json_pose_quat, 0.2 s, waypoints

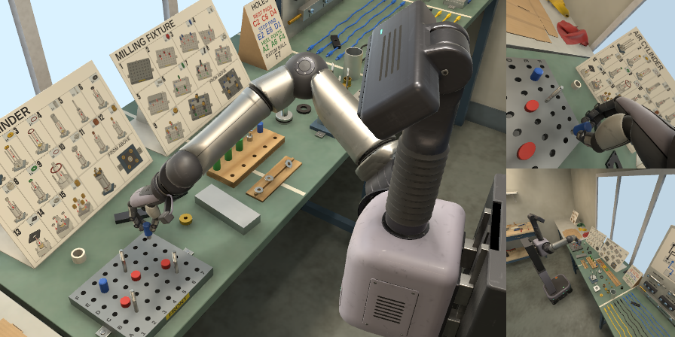R 561 -81 935, 0 0 -100, 100 -1 0, 9, tips 13 28 104, 20 50 105, 5 49 105, -8 36 46. Base. Camera 54 645 1819, 26 -72 -65, -94 -34 -1
{"arm": {"position": [0.561, -0.081, 0.935], "rotation": [0.000, -0.709, -0.705, 0.002], "gripper": 0.009, "thumb": [0.013, 0.028, 0.104], "index": [0.020, 0.050, 0.105], "middle": [0.005, 0.049, 0.105], "ring": [-0.008, 0.036, 0.046]}, "base": [0.000, 0.000, 0.000]}

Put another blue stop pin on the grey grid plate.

{"arm": {"position": [0.567, -0.062, 0.914], "rotation": [0.000, -0.709, -0.705, -0.002], "gripper": 0.000, "thumb": [0.014, 0.040, 0.100], "index": [0.018, 0.044, 0.103], "middle": [0.004, 0.042, 0.102]}}
